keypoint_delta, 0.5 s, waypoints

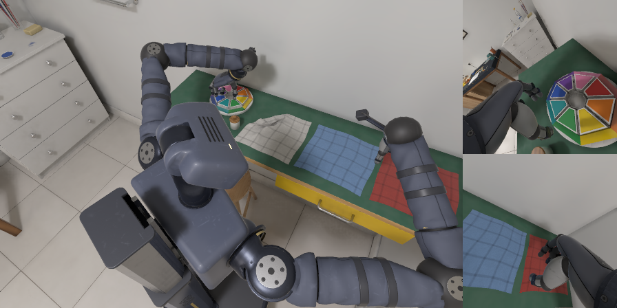R 434 646 466, 0 100 -1, 74 0 67, 25, tips 15 19 125, 15 75 126, 7 44 74, -10 40 66, -21 39 60. L -59 715 853, 0 100 0, 93 0 -37, 67, tips 15 -5 124, 24 -88 126, 6 -86 125, -10 -41 66, -22 -40 59. Base. Camera 1643, -4 80 60, 100 5 0

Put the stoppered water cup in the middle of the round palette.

R500500500496500497503500503t500500500i500500500m500500499r500500500l500500500 L524500437467500466535500533t500496500i500503500m500501500r500501500l501500500 B500500500
